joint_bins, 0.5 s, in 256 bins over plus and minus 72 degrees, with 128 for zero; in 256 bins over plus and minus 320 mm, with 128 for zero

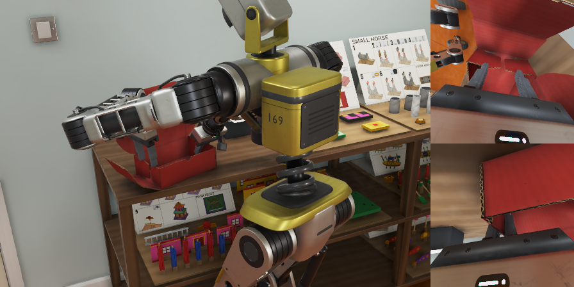R joints 45 34 -74 113 18 -83 74, 457 -105 40, 58 -1 -82, 2 100 0, 11. L joints 69 36 -81 97 76 -81 -30, 449 110 80, 1 -14 -99, 100 0 1, 59. Torso joints 393. Base. Camera -781 866 718, 71 -59 -38, -66 -75 -4

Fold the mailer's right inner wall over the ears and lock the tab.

128 128 128 128 127 128 129 12 128 128 128 128 128 128 128 138 128 128 128 128
